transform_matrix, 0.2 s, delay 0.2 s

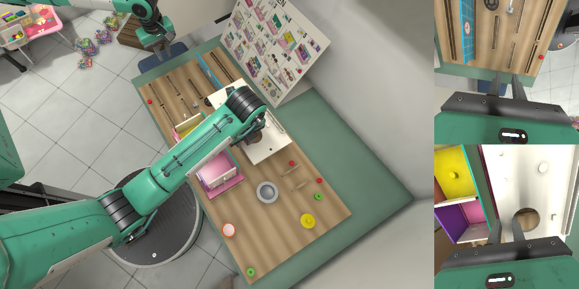R 504 -159 956, 1 0 -100, 100 -7 1, 22. L 478 262 976, 0 0 -100, -100 7 0, 23. Base. Camera 321 -348 1620, 16 32 -93, 81 -58 -6
right matrix: 0.073 0.997 0.007 0.504 0.997 -0.073 -0.004 -0.159 -0.003 0.008 -1.000 0.956; gripper: 0.022
left matrix: -0.070 -0.998 0.003 0.478 -0.998 0.070 0.000 0.262 0.000 -0.003 -1.000 0.976; gripper: 0.023
base: 0.000 0.000 0.000

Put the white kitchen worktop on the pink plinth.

right matrix: 0.073 0.997 0.004 0.398 0.997 -0.073 -0.002 -0.151 -0.002 0.004 -1.000 0.974; gripper: 0.001
left matrix: -0.070 -0.998 0.004 0.478 -0.998 0.070 0.000 0.261 -0.001 -0.004 -1.000 0.977
